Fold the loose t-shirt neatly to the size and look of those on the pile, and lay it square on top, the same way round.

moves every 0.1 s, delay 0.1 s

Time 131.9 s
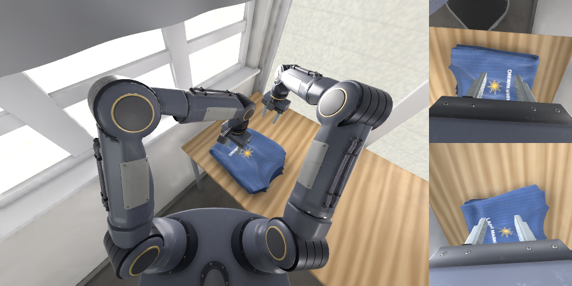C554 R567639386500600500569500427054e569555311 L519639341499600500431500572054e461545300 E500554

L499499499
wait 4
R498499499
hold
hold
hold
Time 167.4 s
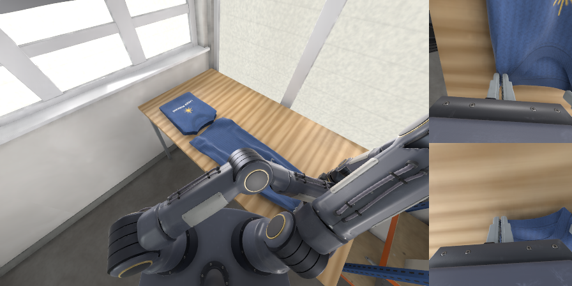C554 R621682310501600501431501428003e595552288 L590682287500600499570500572005e519588292 E500554

B498498499
B498498499
hold
B499499501
hold
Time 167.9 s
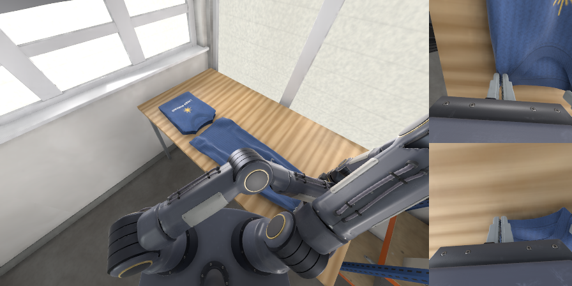C554 R621682310501600501431501428003e595552288 L589682287500600499570500572005e519588292 E500554

hold
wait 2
R499502499 L499503499
R499506499500500501500 L499506499501500500500
R499508499 L499508499
R499508499 L499508499
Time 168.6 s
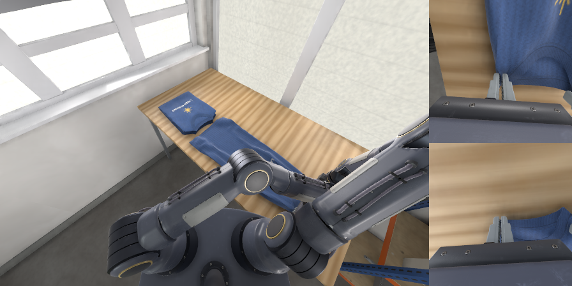C554 R621684310500600500430500428003e596553289 L590684287500600500570500572005e520589292 E500554

R499507499 L499508500
R500506500500500500511 L499506500500500500510
L498503498
R501500501500500499523 L497501497500500500521
R501498501 L497499497
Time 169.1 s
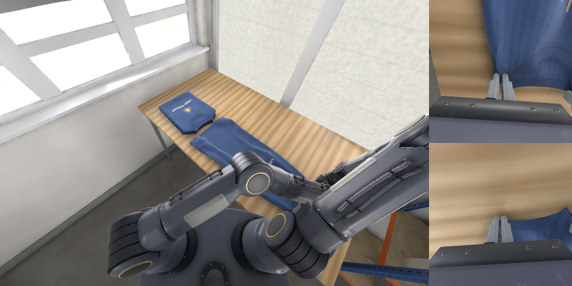C554 R621687310499600500430500428003e598556291 L589687287500600500570500572005e520591292 E500554

R501498502500500500531 L497498497500500500524
R501497501 L498496497
R501495500500500500509 L498494498500500500506
R500490500 L497491498
R500486500500500500506 L497486498500500500505
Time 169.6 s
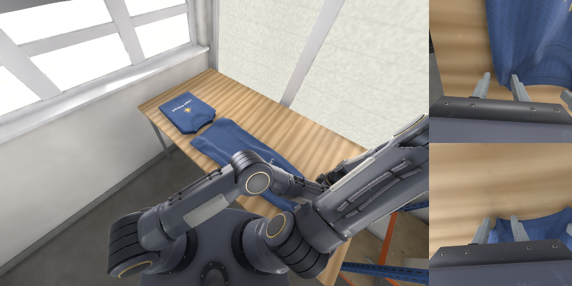C554 R622686311500600500430500428040e597556291 L588686286500600500570500572041e520589292 E500554

R500480500 L498480498
R500477500 L499478499
R499483500 L498482500
R499492499 L496487501
R500494499 L494486502
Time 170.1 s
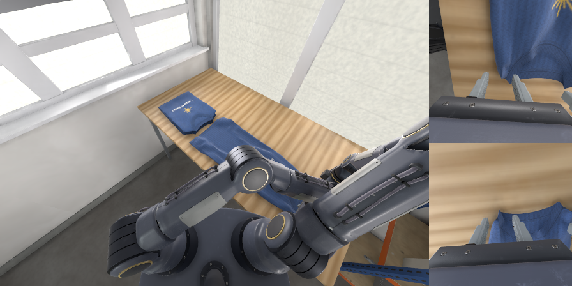C554 R623677311500600500430500428046e593550286 L588677286500600500570500572046e518584292 E500554

R500493499 L492482503500500500503
R499490499 L490477505
R498489498500500500503 L488474507500500500504
R499488498500500500503 L486472510
R499486498 L483471512500500500505
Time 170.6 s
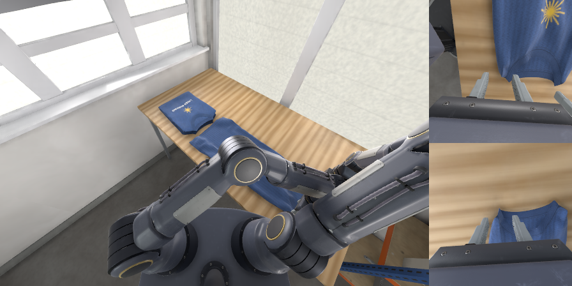C554 R623673311500600500430500428046e592548283 L584667288500600500570500572046e512576294 E500554

R499484498 L478472515
R499483498 L474474519
R498483498 L471476522
R498483498 L469478524
R498483497 L466479526
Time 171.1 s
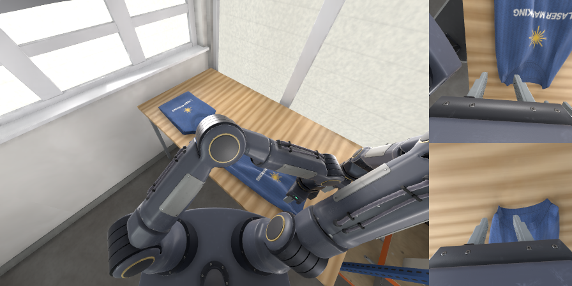C554 R623666310500600500430500428049e588544278 L572653298500600500570500572051e499564299 E500554

R498484497 L465480527
R497485497 L463481529
R497485497 L462482530
R496486496 L461484531
R496486496 L460485532
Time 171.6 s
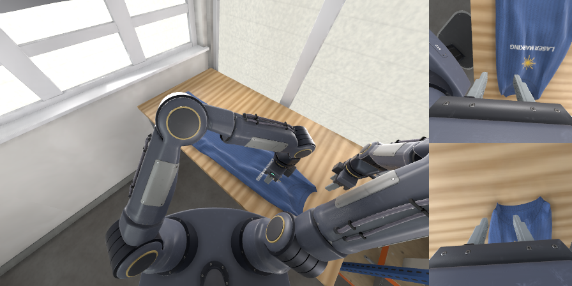C554 R622657309500600500430500428049e585541272 L553643313500600500570500572051e480555306 E500554

R495486495 L461488532
R495486494500500500503 L461490532
R494487494 L461492531
R493487493 L462493531
R492487492 L463495531
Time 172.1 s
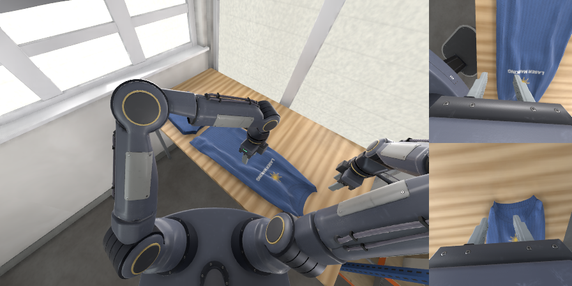C554 R620650307500600500430500428052e582538264 L532637331500600500570500572051e462551309 E500554

R492487492 L463496531
R491487491 L463496532e474503506
R490488491 L464497531
R489488490 L464497531
R489488489 L463497532
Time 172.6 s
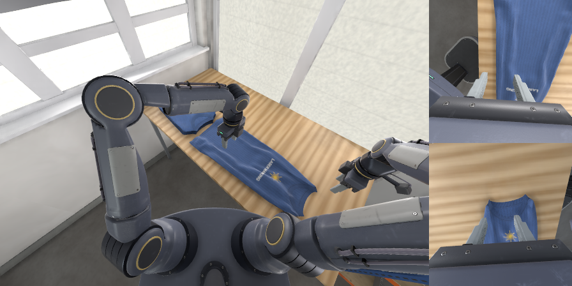C554 R616644303500600500430500428052e578536255 L513635348500600500570500572051e448552312 E500554

R489488488 L463497532
R488489488 L463498531
R488490488 L464498531
R488490488 L465498530
R488491489 L467499528
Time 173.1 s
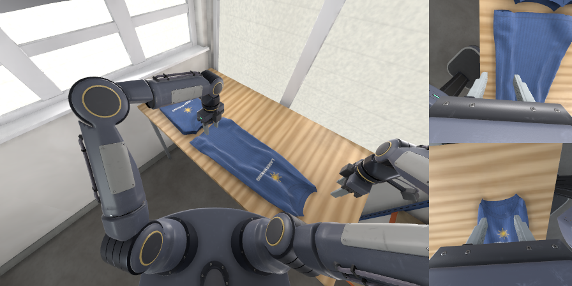C554 R610638297500600500430500428052e573535244 L494634366500600500570500572051e439555314 E500554

R488492489 L470499526
R490493490 L474499523
R492494492 L477499520
R493496493 L481499517
R494497494 L485499513
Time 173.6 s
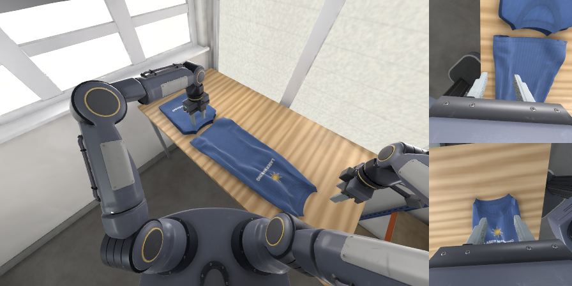C554 R605634292500600500430500428052e569536235 L479633380500600500570500572051e434559317 E500554

R495497495 L489499509
R496497496 L492500506
L496500503
hold
hold
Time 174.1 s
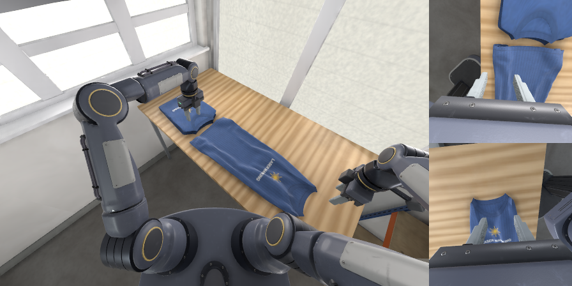C554 R603633290500600500430500428052e567537231 L473633385500600500570500572051e433561319 E500554

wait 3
R500500499 L500498498
hold
hold
L500500499
hold
hold
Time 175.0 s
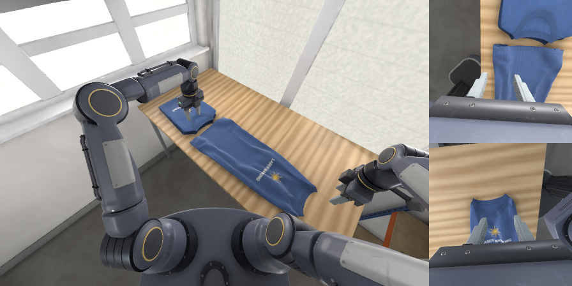C554 R603633290500600500430500428052e568537232 L474633385500600500570500572051e433561319 E500554

L499499499
L498499498 B500501498
R500499501 L497499498500499500500 B500501497
R499499502500499499500 L497499497 B501501496
R500500502 L496500497500499500500 B501502495
R500500503500498500500 L495500497500499500500 B501503493
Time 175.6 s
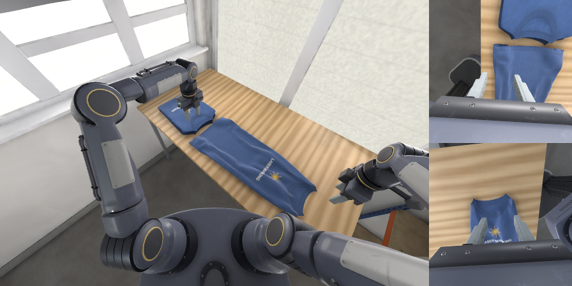C554 R603633291500600500431500428052e568537232 L473633384500600500569500572051e433561318 E500554

R499499503 L494499496500498500500 B501503492
R499499504501498500500 L494498496501498500500 B502503491
R500500505501498500500 L493499495500498500500 B502504490
R500500506500498500500 L492500495500498500500 B502504489
R499499506500498500500 L491500495500497500500 B502504487
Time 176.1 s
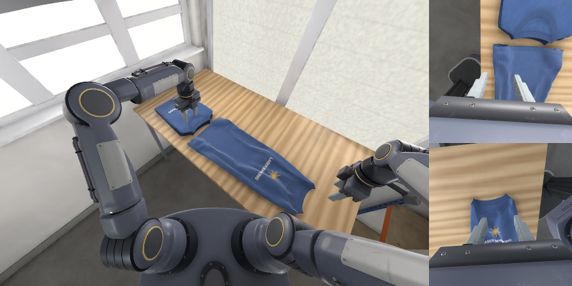C554 R603634294500600500433500425052e569536234 L470633382500600500567500575051e430559316 E500554

R499499506500497500500 L491499494500497500500 B502505486
R499499507500497500500 L491499493500497500500 B502505486
R499499508500497500500 L490499493500497500500 B502505485
R499499508500497500500 L490499493500497500500 B503506484
R499500509500496500500 L490499492500497500500 B503507483
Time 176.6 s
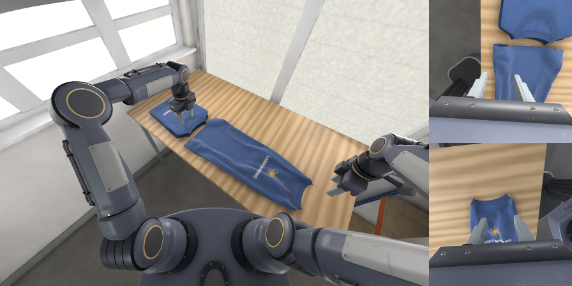C554 R603633298500600500437500422052e572536238 L465633380500600500562500578051e427557313 E500554

R499499510501496500500 L488500491500496500500 B503507482
R499499510501496500500 L488499491500496500500 B503507481
R499500509500496500500 L488499490500496500500 B503507480
R498500510500496500500 L488500490500496500500 B503507480
R498499511500496500500 L488499490500496500500 B503507479
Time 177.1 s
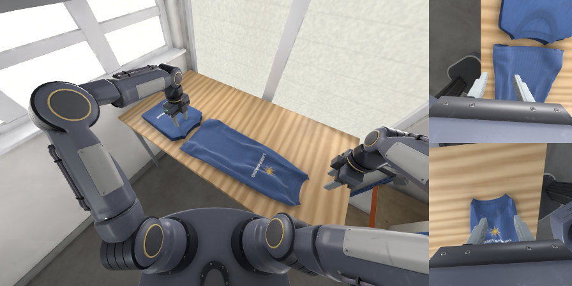C554 R603634304500600500443500418052e574536242 L459633375500600500557500582051e424554308 E500554

R498499512500496500500 L488499489500496500500 B504508478
R498499512500496500500 L487499489500495500500 B504508477
R497499512501495500500 L487499488500495500500 B504508476
R496499511501495500500 L487500487500496500500 B504508476
R497500512500495500500 L487499487500495500500 B504509476
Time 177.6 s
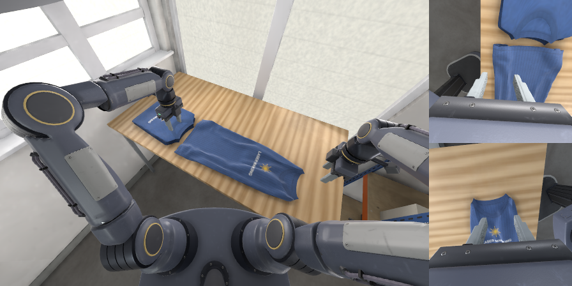C554 R601633311500600500450500413052e576536247 L452633369500600500550500587051e420551302 E500554

R496500513500495500500 L487499488500495500500 B504509476
R496499513500495500500 L487499487500495500500 B504509476
R496499512500495499500 L488500486500495500500 B504509475
R496499512500495499500 L488500486500495500500 B504509475
R496500512501495500500 L488499485500495500500 B504509475
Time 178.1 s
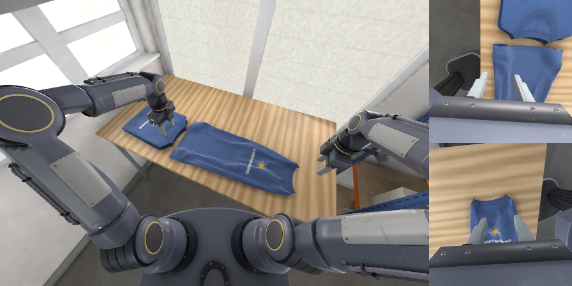C554 R600633318500600500459500409052e578536253 L446633363500600500541500591051e418548295 E500554

R495500512501495501500 L488499485500495500500 B504509475
R495499512500495500500 L488499485500495500500 B504509475
R495499512500495500500 L488499485500495500500 B504509475
R494499512500495500500 L489499485500495500500 B504509475
R494499512500495500500 L490500485500495500500 B504509475
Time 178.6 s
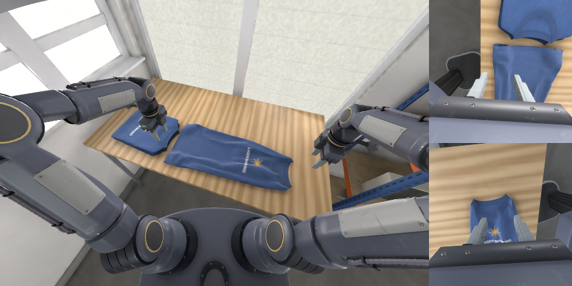C554 R597633325500600500468500405052e579536259 L440633355500600500532500595051e416545287 E500554

R494500512500495500500 L490500484500495500500 B504509475
R494500512500496500500 L490499484500496500500 B504509475
R494499511501496500500 L490499485500496500500 B504509476
R494499510501495500500 L491499485500495500500 B504508477
R494499511500495500500 L491499485500495500500 B504508477
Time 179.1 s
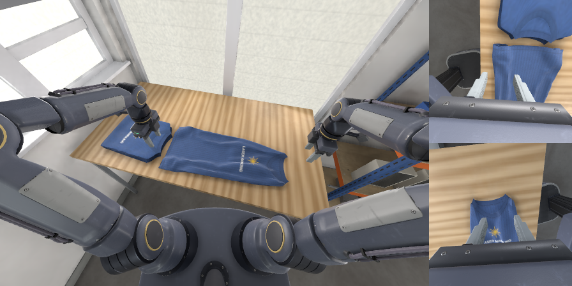C554 R594633332500600500476500403052e580537264 L434633348500600500524500597051e415542279 E500554

R494500511500496500500 L492499485500496500500 B504508477
R493500510500496500500 L492500485500496500500 B504508477
R493499509501496500500 L492500485500495500500 B503508478
R494499509500496500500 L493499486500496500500 B503508480
R494499508500496500500 L494499486500496500500 B503507480
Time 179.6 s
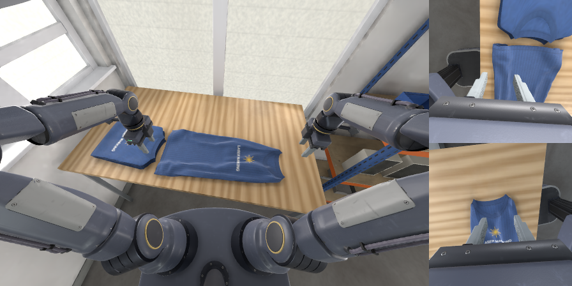C554 R590633338500600500484500401052e580538269 L430633340500600501515500599051e416539271 E500554

R494500508500496500500 L494500487499496500500 B503507481
R494500507500496500500 L495500487499496500500 B503507481
R494499507500496500500 L495499487500497500500 B503506482
R494499507501497500500 L495499488500497500500 B503506483
R495500506501497500500 L496499489500497500500 B503506485
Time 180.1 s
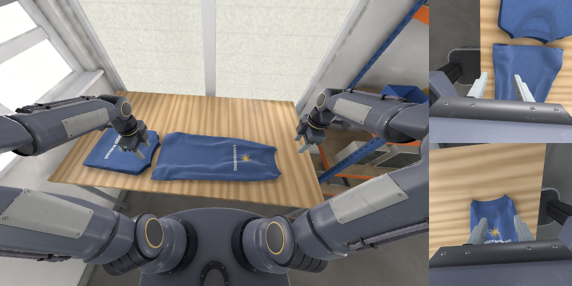C554 R587633342500600500491500400052e580539273 L427633334500600500509500600051e417538265 E500554

R495499505500497500500 L496499490500497500500 B503505485
R495499505500497500500 L496500490500497500500 B502505487
R496500505500497500500 L497500490500497500500 B502505488
R496499504 L497499491 B502504488
R496499503500498500500 L497499492500498500500 B502503489
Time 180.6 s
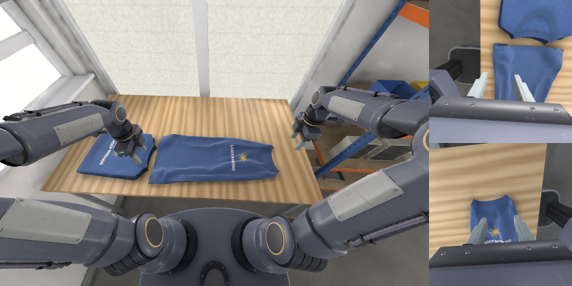C554 R585633346500600500497500400052e580539276 L425633329500600500503500600051e418537260 E500554

R497500503500498500500 L498500493500498500500 B501503490
R497500503 L498499494 B501503492
R497499502500499500500 L498499494500499500500 B501503493
R498499501 L499500495 B501502494
R499499501500499500500 L499500496500499500500 B501502495
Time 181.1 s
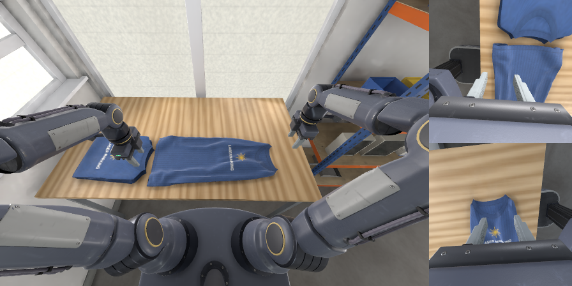C554 R583633348500600500499500400052e580540278 L424633326500600500501500600051e419536257 E500554

R499500500501499500500 L500499496 B501501497
R499500500 B500501498
hold
R500499499
hold
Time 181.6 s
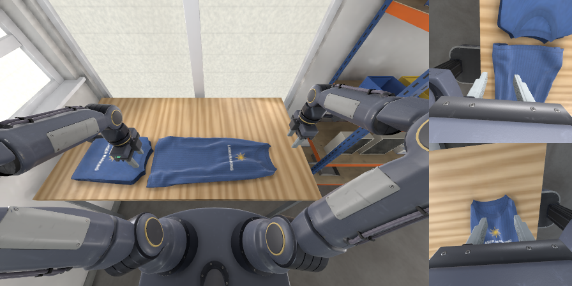C554 R583633348500600500500500400052e580540278 L424633325500600500500500600051e420536257 E500554

hold
R498505497 L499505499
R496511496 L498512499500500500503
R494521494 L496521500
R492528493500500500503 L495529500500500500504
R490535491 L494535500
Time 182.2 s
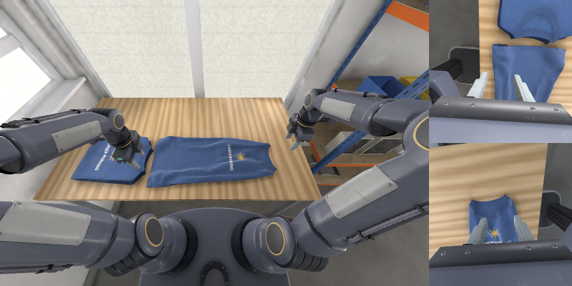C554 R581638347500600500500500400052e580540279 L423638325500600500500500600051e418537260 E500554

R490537491 L494538500
R491539491 L495540499
R493538493 L496538500
R494538495500500500500 L497538500
R495539496 L498539500
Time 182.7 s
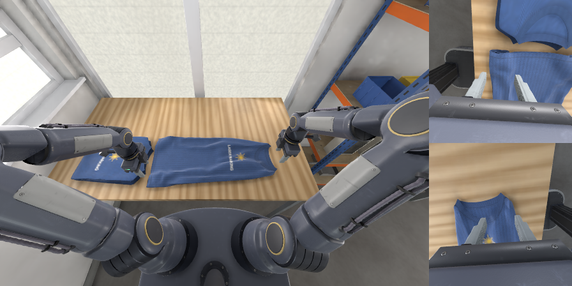C554 R576659343500600500500500400055e580544288 L420659325500600499500501600055e413541274 E500554

R497539496 L498539499
R499539497 L499539499
R500537498 L500536499
R500533499 L501531499
R500524499 L500523499
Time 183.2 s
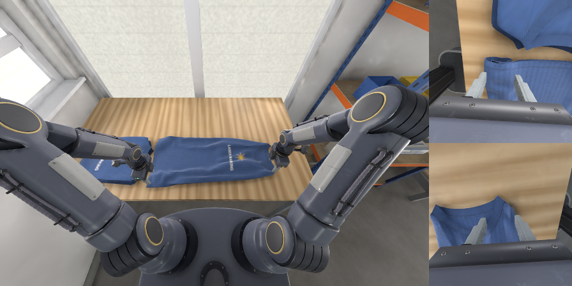C554 R575680342500600500500500400055e581553304 L420680325500600500500500600055e409551293 E500554

R500515499 L500515499
R500506500 L500507499
hold
hold
R500500499
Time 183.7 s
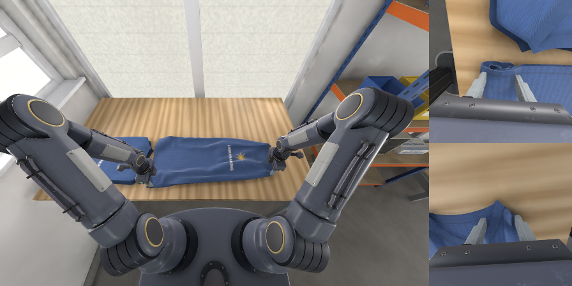C554 R575688342500600500500500400055e580558309 L420688325500600500500500600055e409556300 E500554

hold
hold
R501499499 L500499500
hold
L500500500
R500500500
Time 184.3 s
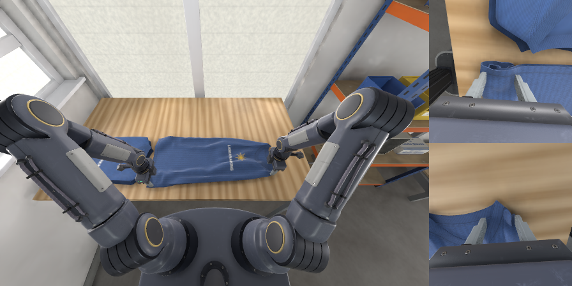C554 R575688342500600500500500400055e580558309 L420688326500600500500500600055e409556300 E500554

hold
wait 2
R500500499 L500500499
R500502499 L500501498501499499500
R500503499 L500503498
R500503499 L500503499
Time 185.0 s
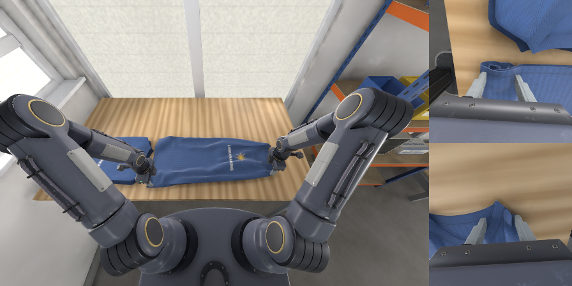C554 R575688342500600500500500400055e580558310 L420688326500600500499500600055e409556300 E500554

R500503499 L500503500
R500503499 L500503499
R500503499500500500496 L500502499500500500496
L500502499
L500503499
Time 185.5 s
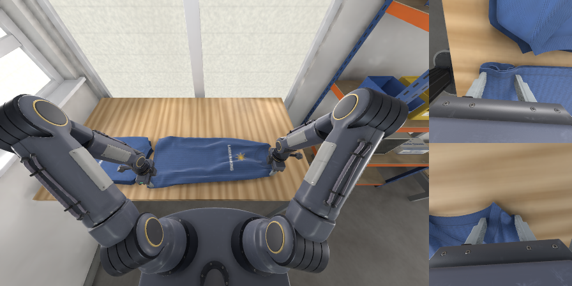C554 R575690342500600500500500400055e580559311 L420690326501600501499499600055e409557301 E500554

hold
R500502500
hold
R500502500501500500494 L500501499500500500494
hold
L500502499
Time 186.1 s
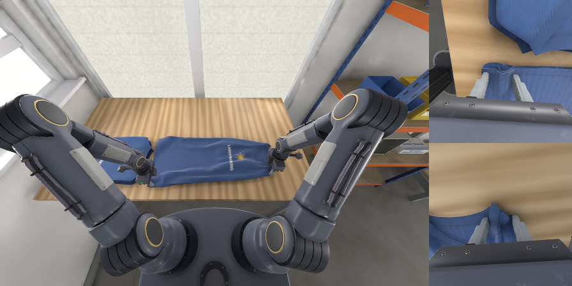C554 R575690342500600499500499400046e580560311 L420690326501600501499499600046e409557302 E500554

hold
R500502500501500500495 L500502499500500500495
hold
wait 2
R500501500501500500494 L500502499500500500494
hold
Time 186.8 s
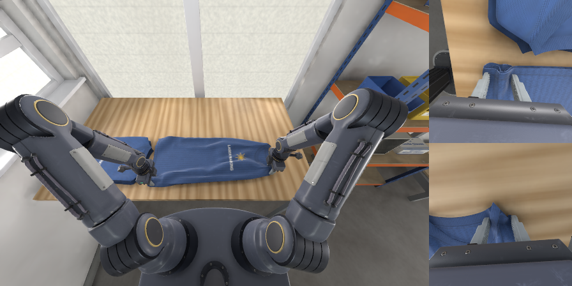C554 R575690342500600499500499400042e581560311 L420690326501600501499499600042e409557302 E500554

R500502500
L500501498
R500502500501500500495 L500502498499500500494
hold
hold
L500502499
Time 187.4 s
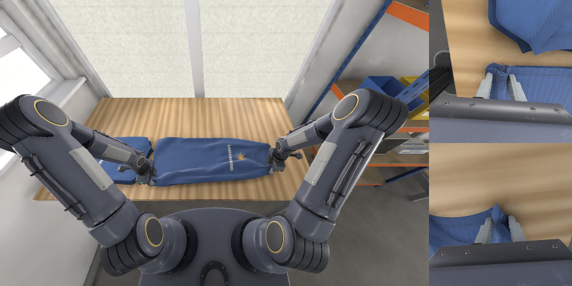C554 R575690342500600499500499400032e581560311 L420690326501600500499500600031e409557302 E500554

R500502500501500500494 L500502499500500500494
hold
hold
R500501500
R500501500500500500494 L500501499500500500494
R500502500
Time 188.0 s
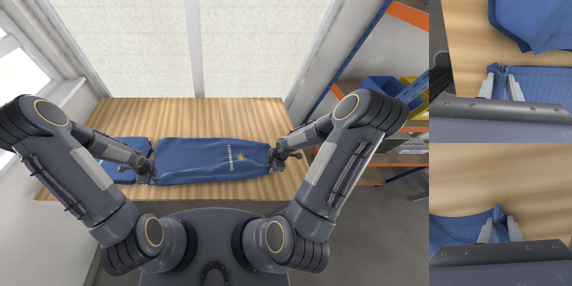C554 R575690342500600499500499400021e581559311 L420690326501600501500499600022e409557302 E500554

L500502498
hold
hold
hold
R500502499501500500495 L500502498500500500494
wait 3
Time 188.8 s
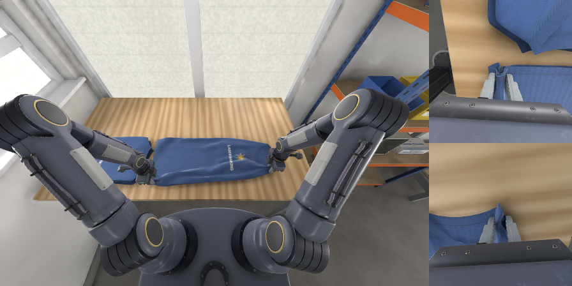C554 R575690342499600499500499400020e581560311 L420690326501600501500499600020e409557302 E500554

R500502500
hold
R500502500501500500494 L500503498499500500493
L500502498
hold
hold
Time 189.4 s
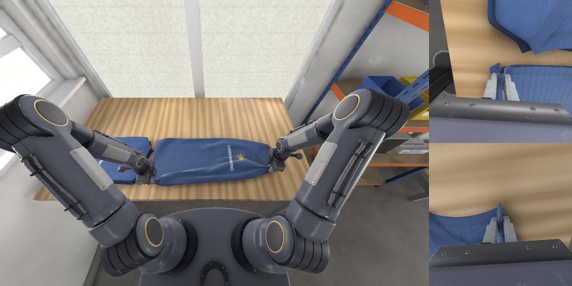C554 R575690342499600500500500400012e581560311 L420690326501600501500499600013e409557302 E500554

R500502500500500499494 L499502498500500500494
R500502500500500499494 L499502498500500500494
L500502498499500501495
L500502498499500501495
hold
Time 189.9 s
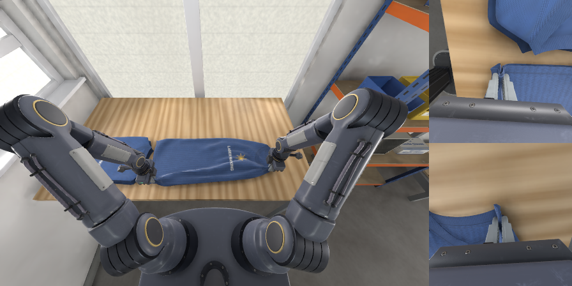C554 R575690342500600499500499400006e580559311 L420690326501600501500499600008e409557302 E500554

R500502499501500500490
hold
hold
hold
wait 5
R500499499 L499500499
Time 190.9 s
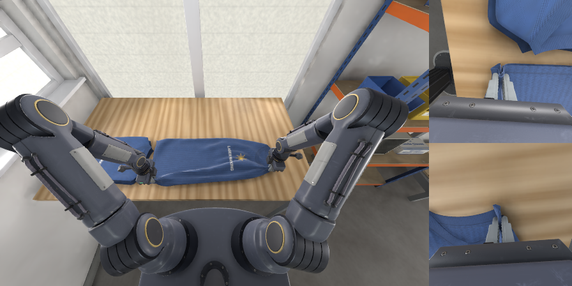C554 R575690342500600500500500400005e580559311 L420690326500600501500499600008e409557302 E500554

R501496499 L499497499499500500500
R501492499 L499492499
R501488499 L500488499
R501484499500499500500 L500484499
R501480499 L500480499
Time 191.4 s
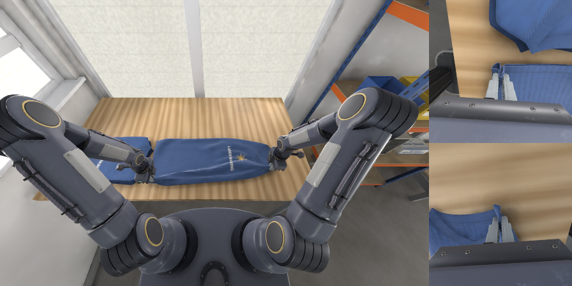C554 R575686342500600500500500400005e581557308 L420686326500600500500500600008e408555299 E500554

R502477498 L500476500
R502474498 L500473500
R503472498 L501469501
R503468498 L501466502
R504467497 L502465502
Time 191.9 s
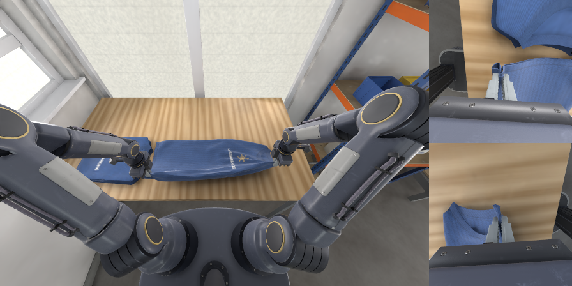C554 R576672341500600500501500400005e582550298 L420671326500600500500500600008e409548286 E500554

R505467497 L503464503
R505467497 L503464503
R505466497 L504463503
R505466497 L504463503
R505466497 L504463503
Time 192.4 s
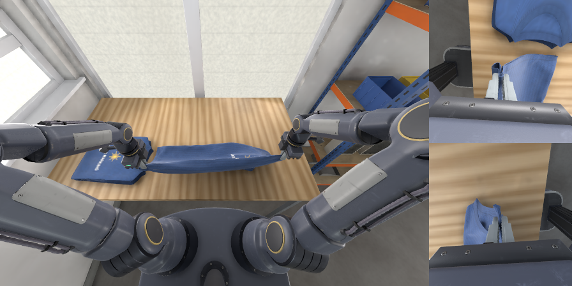C554 R579654340500600500501500400005e581542284 L422652328500600500500500600008e414541272 E500554

R504467497 L503464503
R504466497 L503463503
R504466496 L503464503
R504466497 L503464503
R504467497 L502464502
